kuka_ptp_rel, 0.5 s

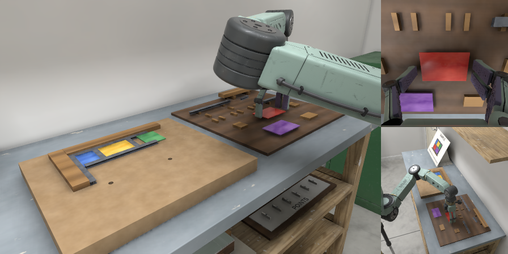R joints -49 107 79 114 70 92 -68, 649 -84 28, 0 0 -100, 1 -100 0, 102. Torso joints 597. Base. Camera 174 593 313, 73 -57 -39, -62 -78 -3

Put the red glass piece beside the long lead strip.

PTP_REL {A1 0.03, A2 -0.03, A3 0.05, A4 -0.05, A5 -0.04, A6 0.02, A7 0.04}
GRIP(78.0)
